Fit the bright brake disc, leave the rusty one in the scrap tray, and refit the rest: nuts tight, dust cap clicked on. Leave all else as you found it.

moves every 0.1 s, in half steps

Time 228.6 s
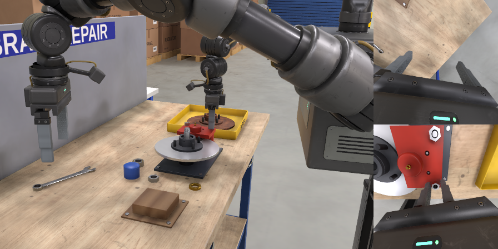C519 R523614582501600500500500600025e563520620 L437574423500600500508500400110e491496393

R500498500500388500500
R501500498498388499500e502496501
R500500500498388499500
R500500500500386500500
R500500500500388500500e500496500
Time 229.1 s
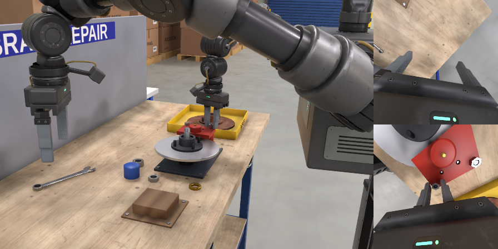C519 R523614582500600500421500562025e563519620 L437574423500600500508500400110e491496393

R500500500500388500500
R500498500500394500500
R501498498500420500500e499492498
R501498498500448500500
R500498500500476500500
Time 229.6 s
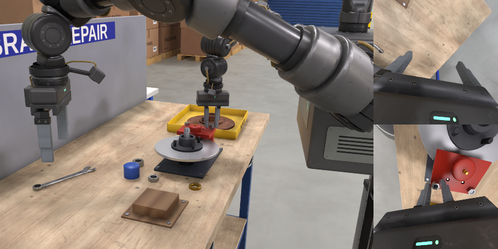C519 R523613582500600500401500486025e562518620 L437574423500600500508500400110e491496393

hold
hold
R501500498500500500475
hold
hold
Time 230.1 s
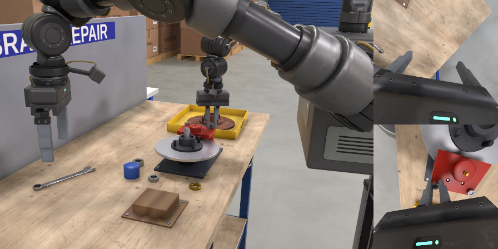C519 R523613582500600500401500485016e562518620 L437574423500600500508500400110e491496393

R500500500
hold
hold
R500500500500546500500
R500500500500590500500
R500500500500612500500
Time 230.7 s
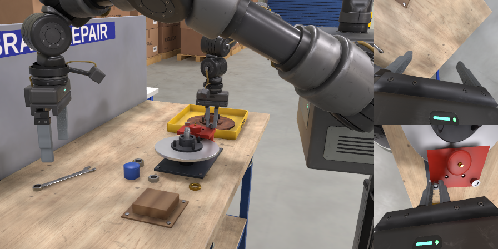C519 R523613582500600500403500525016e562519620 L437574423500600500508500400110e491496393

R500500500500614500500e500500500
R502500501500614500500
R502500501500614500500
R502500501500614500500e502502501
R502500501500614500500
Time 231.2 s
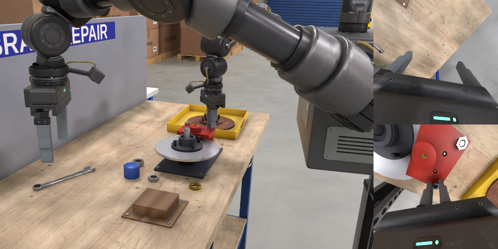C519 R523613582500600500470500595016e563519620 L437574423500600500508500400110e491496393

R502500499500614500500
R502500499500616500500e500500500
R502500499500614500500
R502500499500616500500
R502500499500616500500
